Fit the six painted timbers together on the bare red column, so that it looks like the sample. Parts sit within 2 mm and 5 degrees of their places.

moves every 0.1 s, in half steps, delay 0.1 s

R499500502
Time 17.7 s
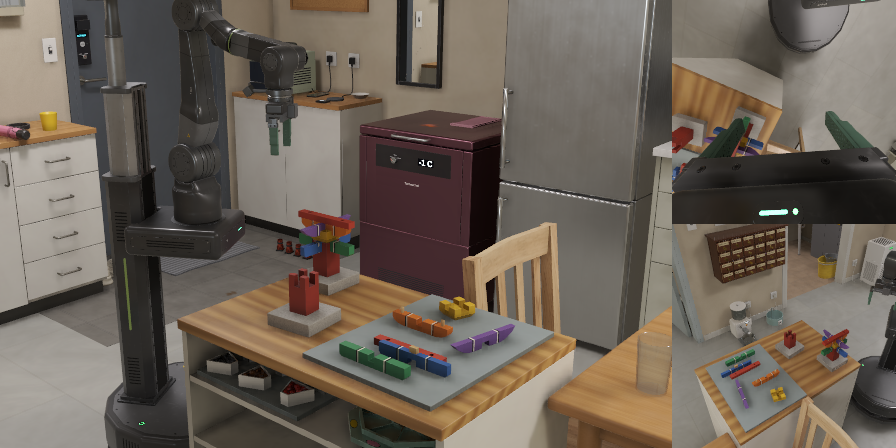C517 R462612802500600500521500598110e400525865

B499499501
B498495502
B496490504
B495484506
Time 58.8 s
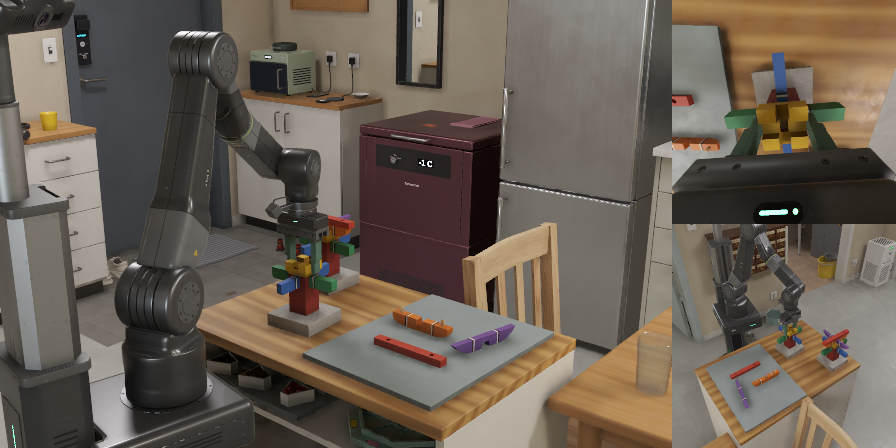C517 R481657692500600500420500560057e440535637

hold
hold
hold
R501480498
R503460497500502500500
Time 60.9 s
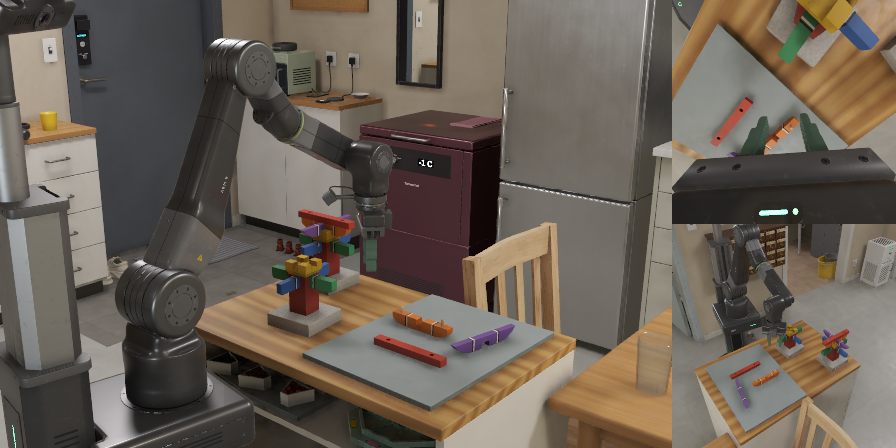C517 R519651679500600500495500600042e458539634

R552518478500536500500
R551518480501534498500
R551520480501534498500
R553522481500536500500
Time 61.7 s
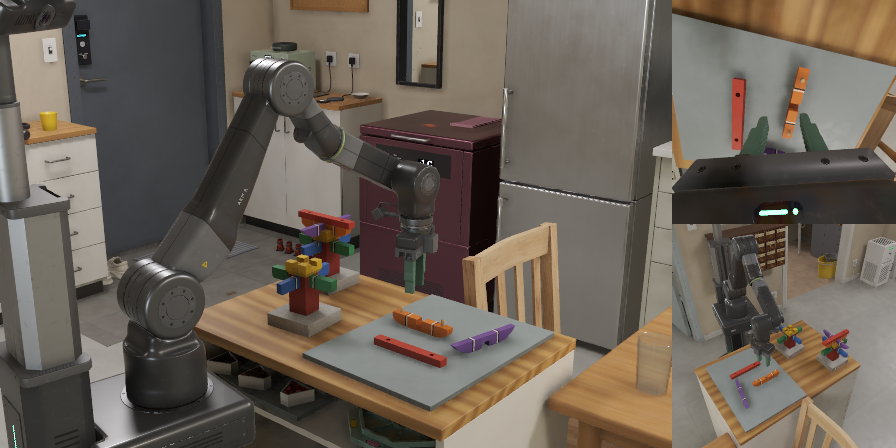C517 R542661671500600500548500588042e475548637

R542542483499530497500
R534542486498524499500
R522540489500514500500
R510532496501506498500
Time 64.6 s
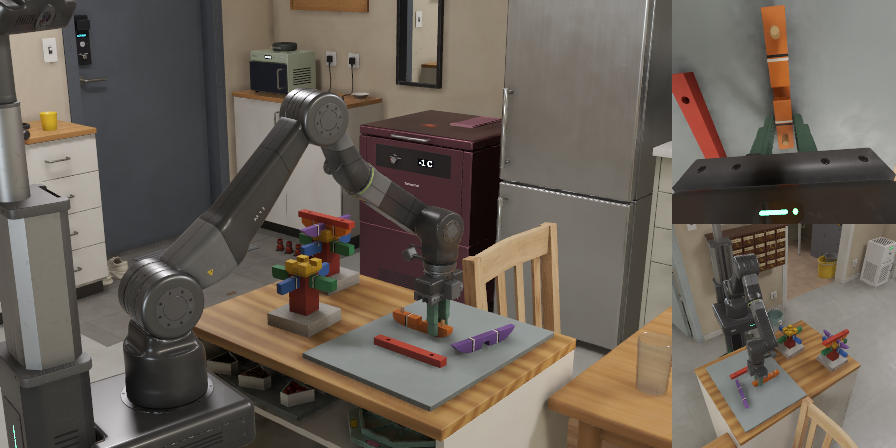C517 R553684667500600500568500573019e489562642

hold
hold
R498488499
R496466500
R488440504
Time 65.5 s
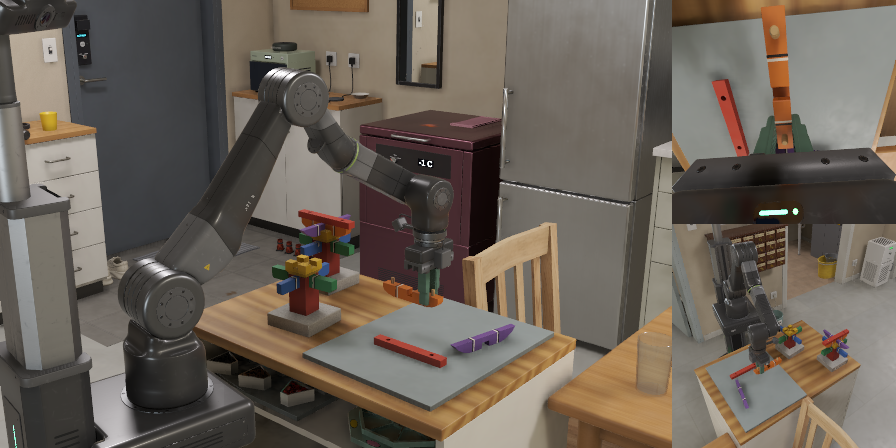C517 R545662670501600500568499574019e476549637

R419428523499496502500
R412438524500496500500
R407446527500494500500
R402456529
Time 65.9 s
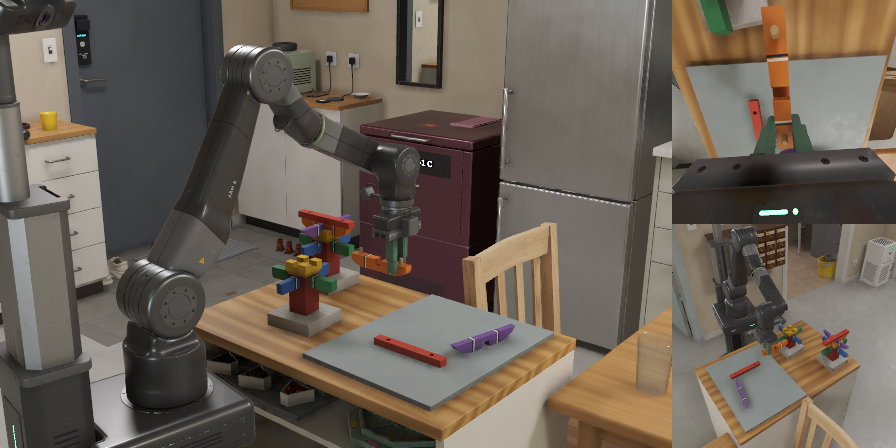C517 R529650674501600500566500576019e464541634

R399466530501496503500
R397476529501494503500
R395484528500494500500
R402496527500494500500
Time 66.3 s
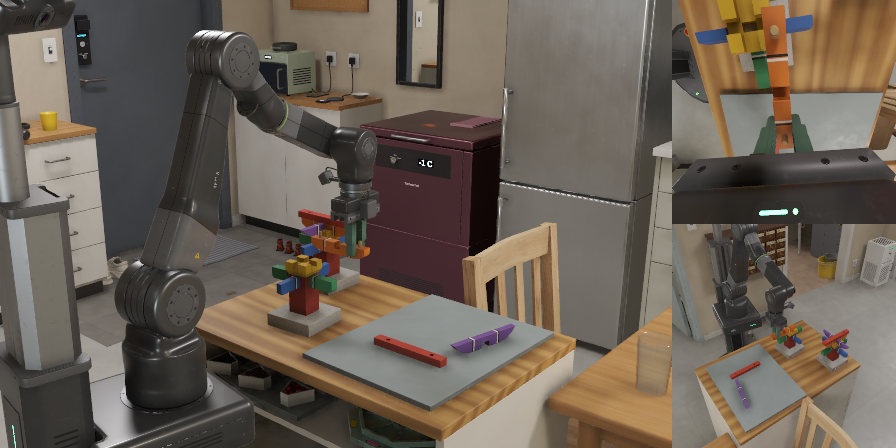C517 R507643681500600500562500578019e450535630

R415508523
R439518518501498503500
R464526509
R486522503
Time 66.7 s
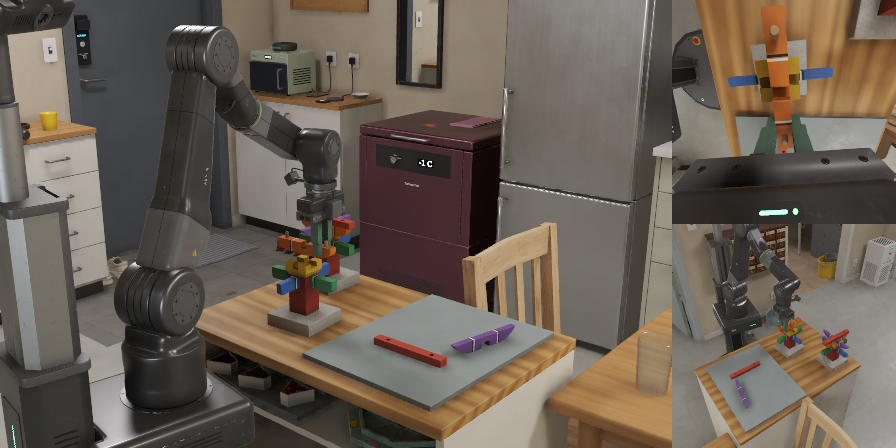C517 R491645685500600500560500580019e442532629

R496510500
hold
hold
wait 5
R502500496501498498500
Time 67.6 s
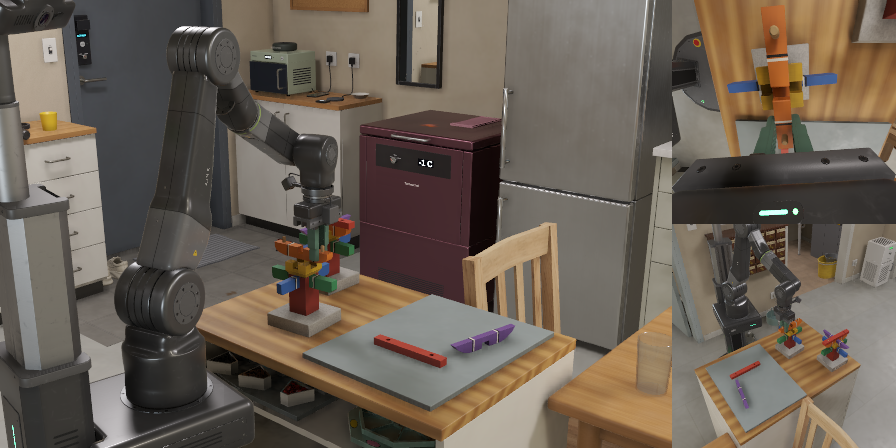C517 R490648686500600500560500580019e442533630

R500504496
R499508497500498500500
R499510497
R499510497
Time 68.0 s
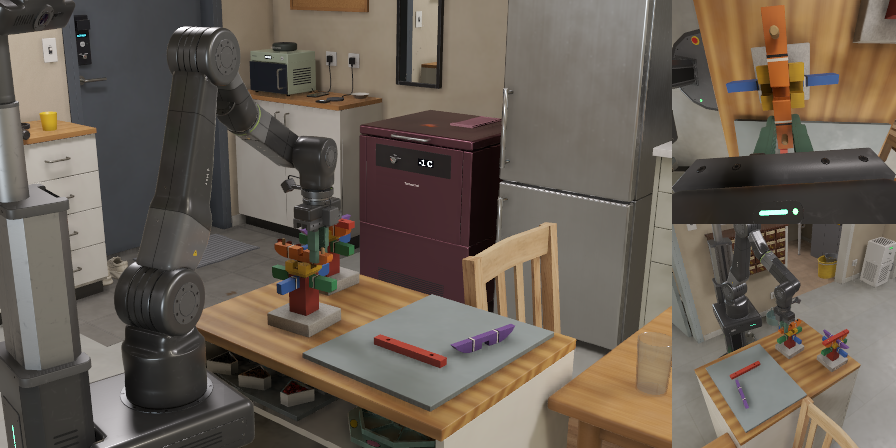C517 R490649686500600500559500581019e442533630

R499510497
R498510499
R498510499
R499506497
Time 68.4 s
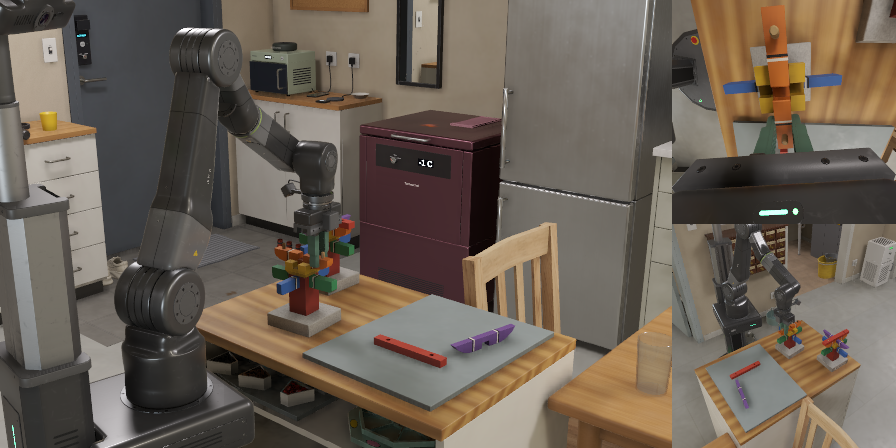C517 R490652686500600500559500581019e443534632

R501502498
hold
hold
R501502498500500500513
hold
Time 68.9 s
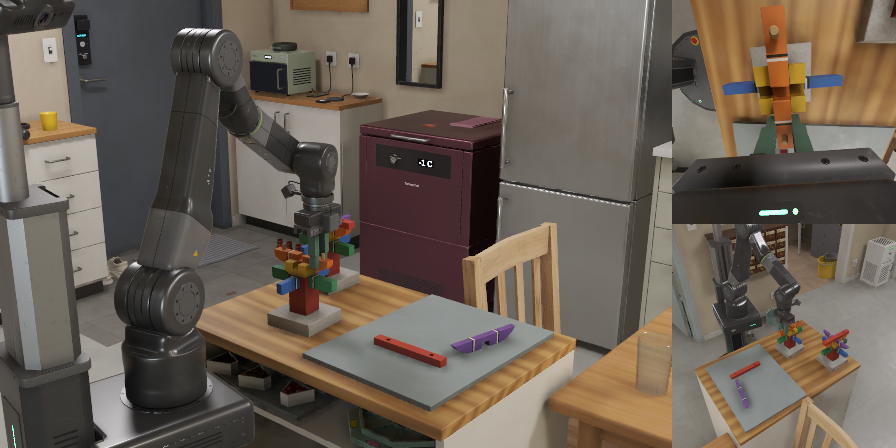C517 R490652686500600500559500581019e443534632

hold
hold
hold
R498498499
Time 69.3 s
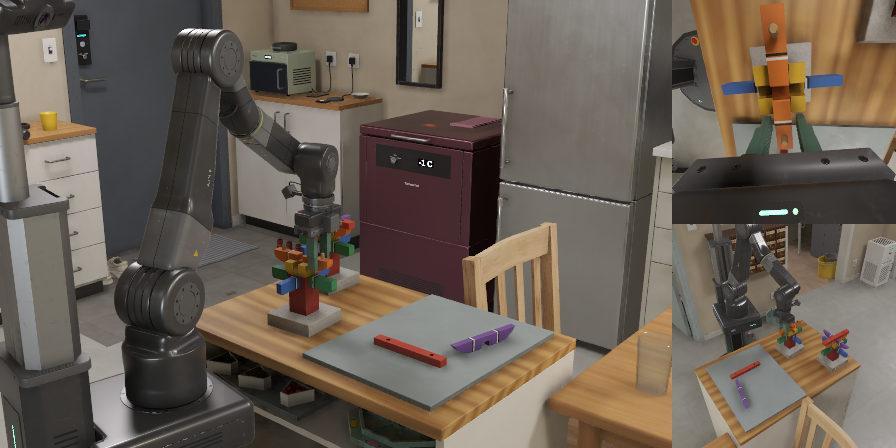C517 R490653686500600500559500581032e443534632

hold
R499498497
hold
hold
R501476498
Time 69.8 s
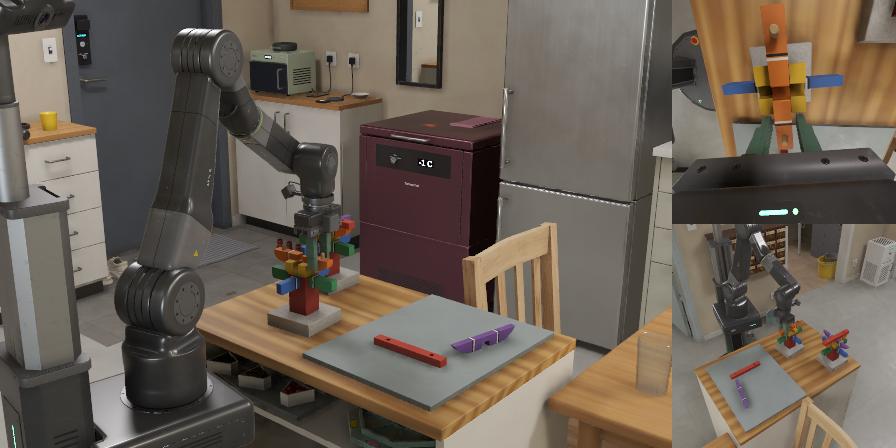C517 R490652685500600500559500581032e443534632

R501456498
R509450495500496500500
R523456492500490500500
R547478485500482500500
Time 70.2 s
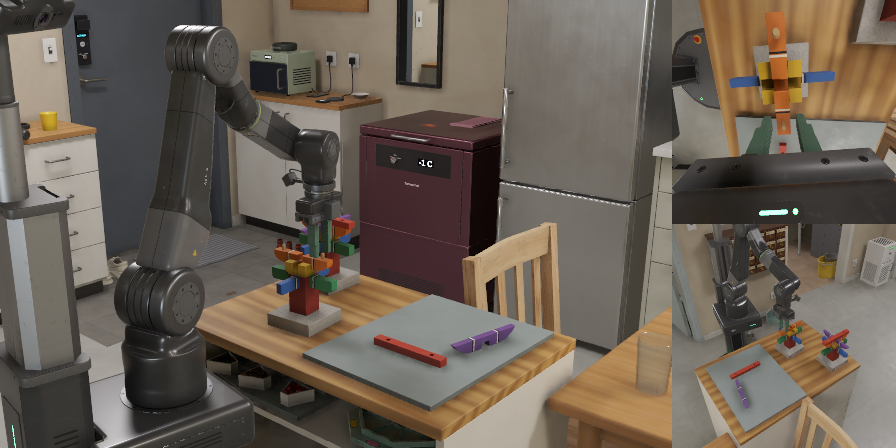C517 R491644685500600500557500582032e441532629

R567502478500474500504
R584520474500468500500
R593530473501466498500
R596534470501464498500
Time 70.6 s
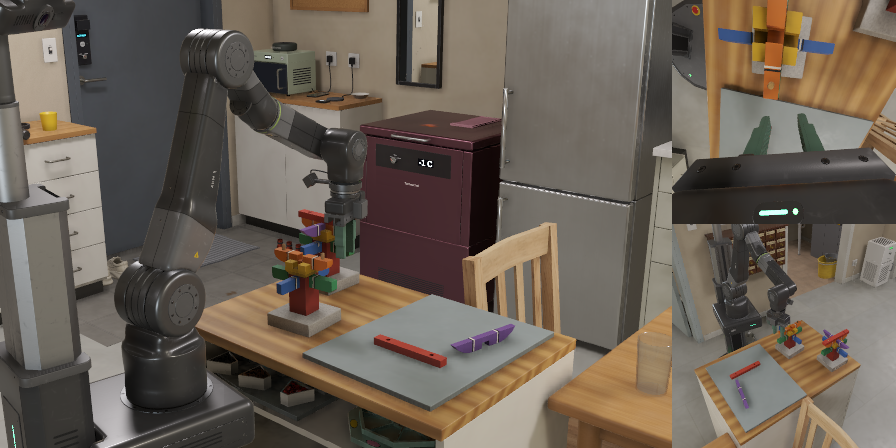C517 R507645681499600500539500592036e448534630

R596532470498462499500
R596532470498462499500
R596532470501462498500
R595530470501462498500
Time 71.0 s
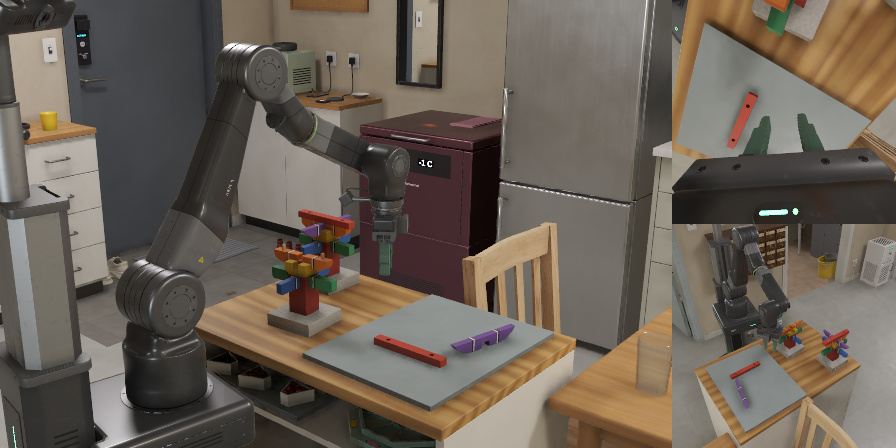C517 R528653675499600500512500599036e462541634

R595530470501462498500
R596530470500462500500
R596530470500464500500
R594530472499464497500
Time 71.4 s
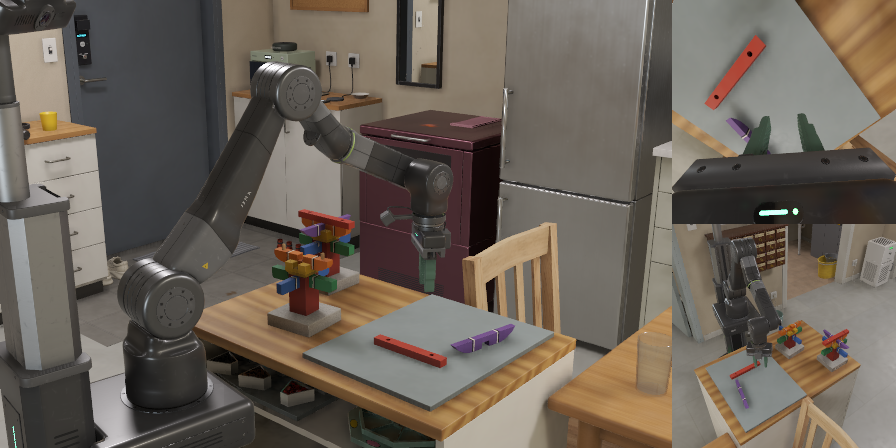C517 R550660669499600500484500599036e477549636

R594528472499462497500
R594528472501462498500
R592532471501464498500
R582532475500468500500
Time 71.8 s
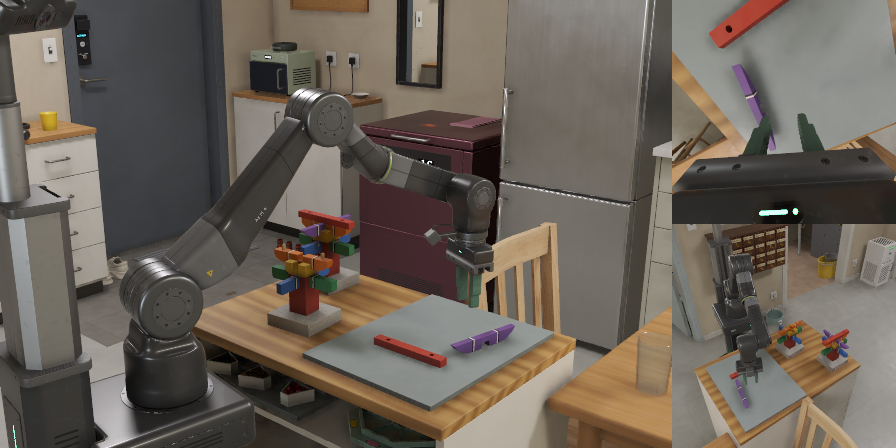C517 R571666663500600500457500590036e492561636

R566530482500474500500
R542528487501484498500
R523524492501490498500
R508514497
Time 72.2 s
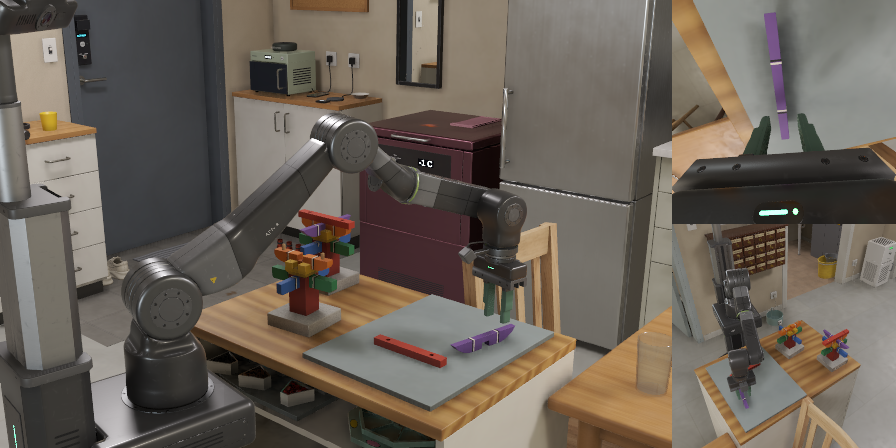C517 R584673659499600500443500582036e503573636

hold
hold
hold
hold
hold
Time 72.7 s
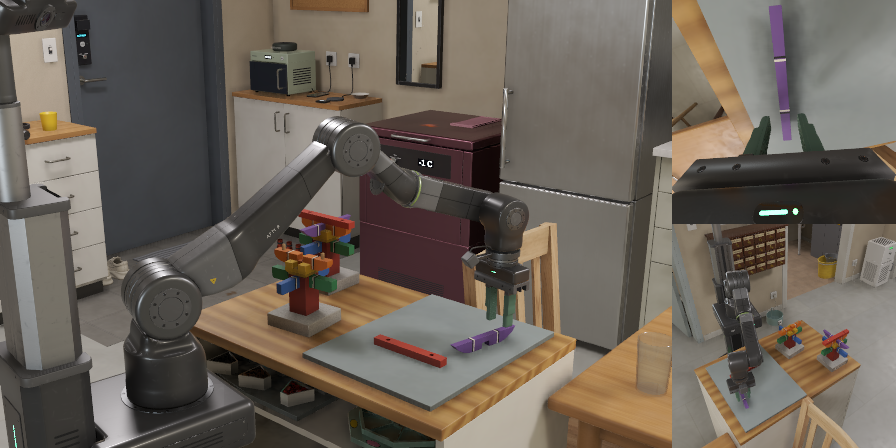C517 R584675659500600500442500581036e504575636

R497498501
R495498502
hold
hold
hold
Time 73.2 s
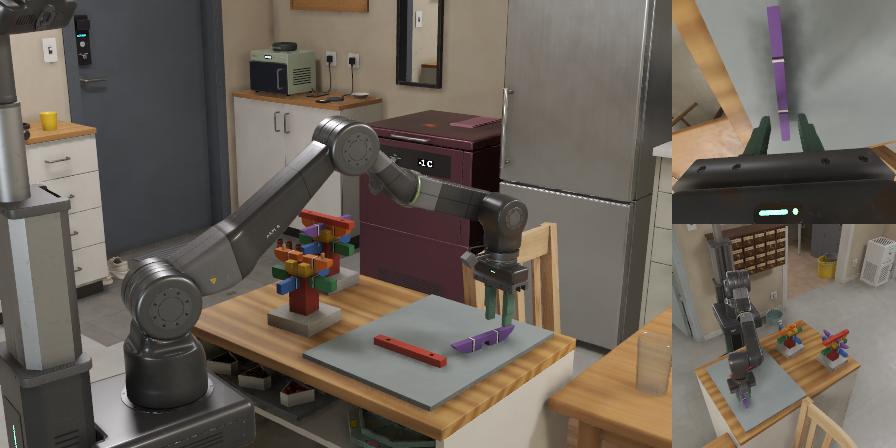C517 R584675659500600500442500581036e504575636

R500510500
R500524500
R500532500
R497532501
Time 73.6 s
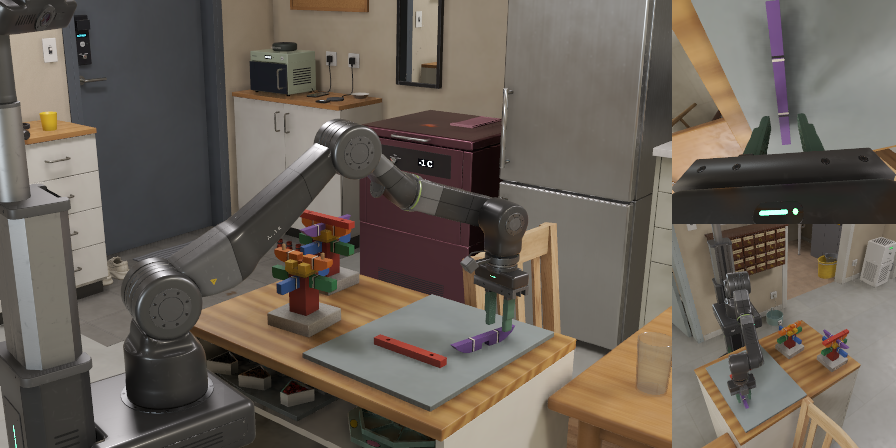C517 R584678659500600500442500581036e504576637

R496526500
R498518499
R498508499
R498502499
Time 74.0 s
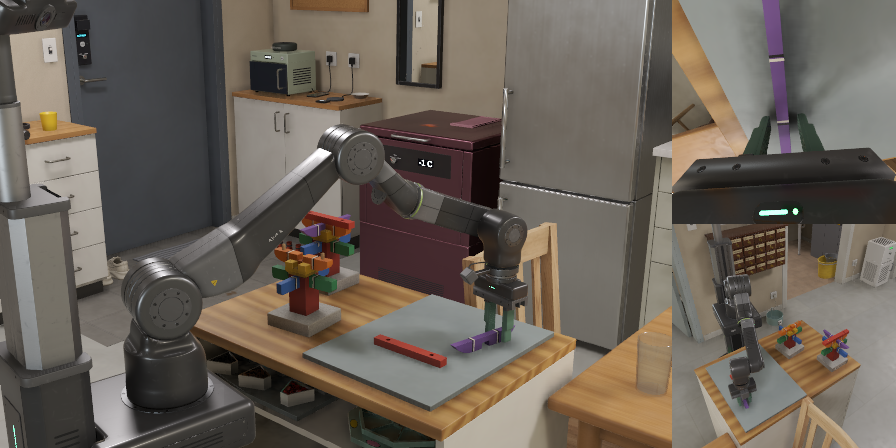C517 R584684659500600500442500581036e506579638

hold
hold
R498498499500500500464
hold
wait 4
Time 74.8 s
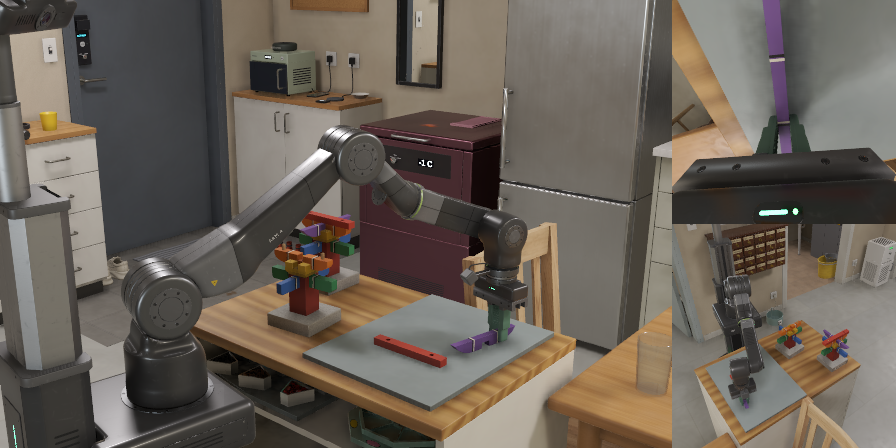C517 R584684659500600500442500581013e506579638

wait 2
R496488500
R493468501
R484446507
R471428512498498499500
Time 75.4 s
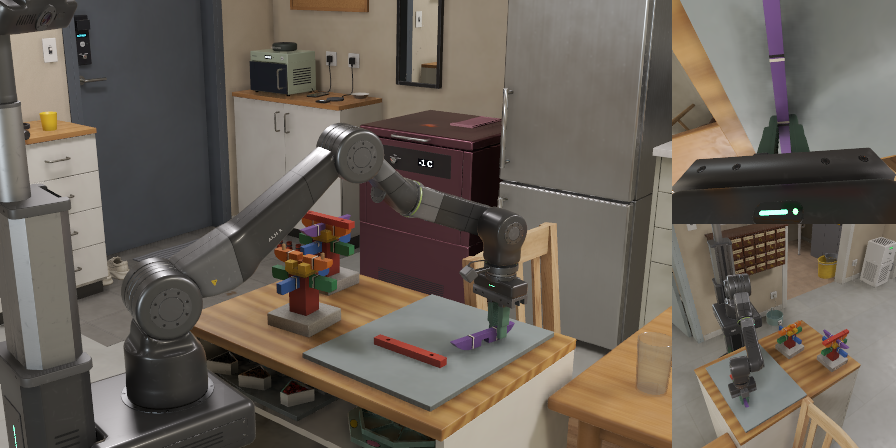C517 R584681660500600500442500581013e505578637

R456420519498496499500
R441420523500494500500
R431426530500494500500
R424434532500494500500
